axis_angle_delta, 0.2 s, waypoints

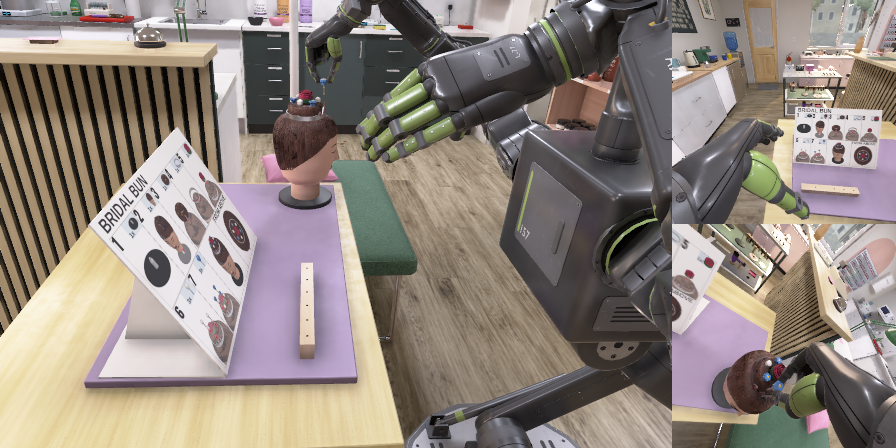R 437 -470 1077, -6 -15 -99, 96 -28 -2, 4, tips 16 33 124, 16 60 126, 7 45 63, -10 43 56, -22 42 51. L 357 148 1140, 30 -52 -80, -92 -37 -10, 96, tips 15 12 123, 21 -106 124, 4 -106 125, -13 -107 122, -28 -104 102. Base. Camera 471 631 1285, -6 -88 -47, -100 5 3

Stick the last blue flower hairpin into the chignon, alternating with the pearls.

right position: 1.3 -3.9 -0.3; rotation: 0.01 -0.04 -1.00 6.8; gripper: 0.0; thumb: 0.1 1.0 -0.3; index: 0.2 -1.1 -0.3; middle: 0.0 0.0 0.0; ring: 0.0 -0.1 0.0; little: 0.1 -0.1 0.1
left position: 0.0 0.0 0.0; rotation: -0.83 0.25 -0.51 0.5
base: 0.0 0.0 0.0
